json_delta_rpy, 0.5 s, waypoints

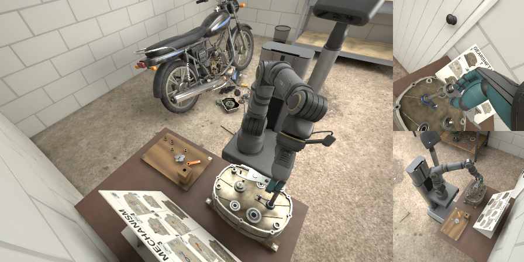R 403 192 224, 1 -4 -100, 100 9 1, 18, tips 11 23 104, 18 53 105, 4 54 105. Base. Camera 700 189 695, -52 -44 -73, -60 79 -6

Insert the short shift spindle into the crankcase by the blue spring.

{"arm": {"position": {"x": -1.3, "y": 0.3, "z": -35.5}, "rotation": {"roll": 0.0, "pitch": 0.7, "yaw": 0.0}, "grip": 0.04, "thumb": {"thumb_x": 4.0, "thumb_y": 24.0, "thumb_z": -9.0}, "index": {"index_x": -1.0, "index_y": -15.0, "index_z": -6.0}, "middle": {"middle_x": 0.1, "middle_y": -8.7, "middle_z": -3.2}}, "base": {"forward": -0.1, "left": -0.1, "turn_left": 0.0}}
